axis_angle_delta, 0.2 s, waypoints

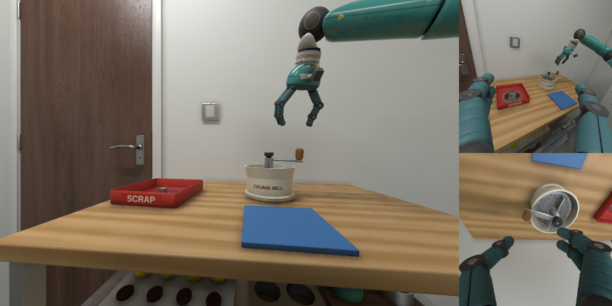R 513 -414 238, 33 -9 -94, 38 92 4, 69, tips 0 -44 145, 12 42 147, -12 43 146. L 440 179 318, 48 -87 -7, -87 -49 8, 126, tips 0 75 145, 12 -74 147, -12 -74 147. Base. Head -25 0. Camera 178 -38 141, 91 -42 0, -42 -91 0

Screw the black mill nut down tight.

right position: -1.5 -1.0 1.0; rotation: -0.28 -0.96 0.00 4.6; gripper: 7.0; thumb: 0.0 0.1 0.0; index: 0.0 0.0 0.0; middle: 0.0 0.0 0.0
left position: 0.0 0.0 0.0; rotation: 0.61 0.19 0.77 0.1
base: 0.0 0.0 0.0
head: 0.0 -0.1
